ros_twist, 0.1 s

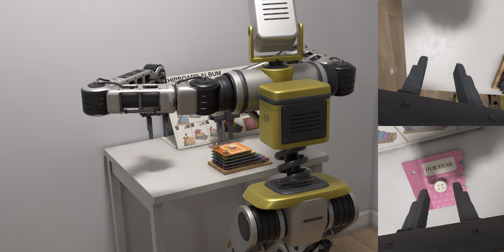R 477 -5 46, 0 0 -100, 15 -99 0, 36. L 324 296 144, 1 0 -100, 0 -100 0, 40. Base. Camera -1269 672 653, 92 -28 -29, -31 -95 -5

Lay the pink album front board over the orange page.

right_twist: {linear: {x: -0.009, y: 0.004, z: -0.080}, angular: {x: 0.00, y: 0.00, z: 0.00}}
right_gripper: {position: 0.036}
left_twist: {linear: {x: 0.000, y: 0.000, z: 0.000}, angular: {x: 0.00, y: 0.00, z: 0.00}}
left_gripper: {position: 0.040}
cmd_vel: {linear: {x: 0.000, y: 0.000}, angular: {z: 0.00}}
